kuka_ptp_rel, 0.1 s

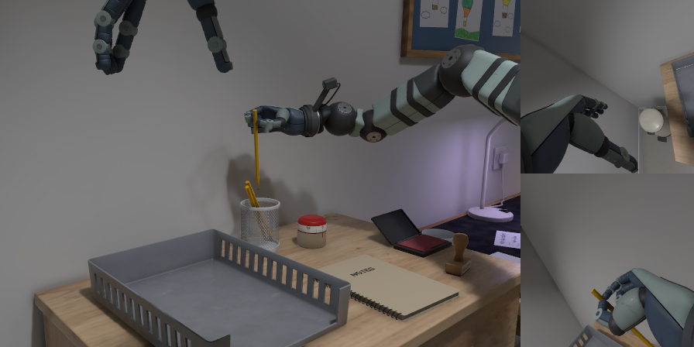R joints 151 66 -26 68 -64 -21 30, 529 -512 268, 51 85 -14, 86 -49 14, 0, tips 15 29 90, 16 44 92, 6 38 53, -8 36 48. L joints 155 -11 38 64 46 -48 -9, 561 -2 377, 0 0 -100, -100 0 0, 81, tips 13 10 103, 18 -89 104, 3 -89 105, -11 -90 102. Torso joints 712. Camera 445 464 372, 7 -98 -20, -100 -7 0

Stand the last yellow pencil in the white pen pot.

R: PTP_REL {A1 1.55, A2 -0.48, A3 -2.00, A4 1.32, A5 0.08, A6 0.78, A7 0.60}
R: GRIP(0.3)
R: SET_index({index_x 0.1, index_y -0.1, index_z -1.1})
L: PTP_REL {A1 0.03, A2 0.05, A3 0.03, A4 0.07, A5 0.01, A6 0.04, A7 0.01}
